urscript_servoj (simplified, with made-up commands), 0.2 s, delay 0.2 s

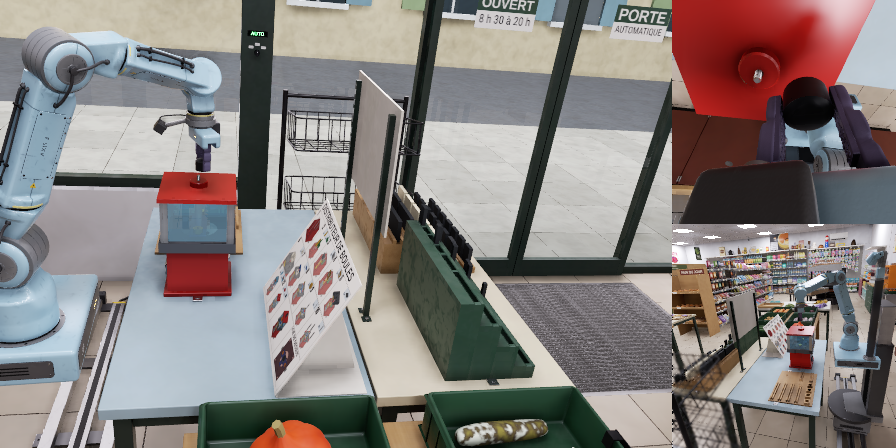R joints 8 14 44 99 -35 85 -4, 438 207 1147, 0 0 -100, 32 -95 0, 35. Torso joints 504. Base. Camera 422 -1161 1625, 23 88 -42, 97 -22 9
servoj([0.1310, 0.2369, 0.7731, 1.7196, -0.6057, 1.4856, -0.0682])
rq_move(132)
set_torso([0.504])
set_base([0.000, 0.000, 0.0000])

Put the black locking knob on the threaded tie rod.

servoj([0.0717, 0.3007, 0.8470, 1.7223, -0.6491, 1.4492, -0.0549])
rq_move(255)
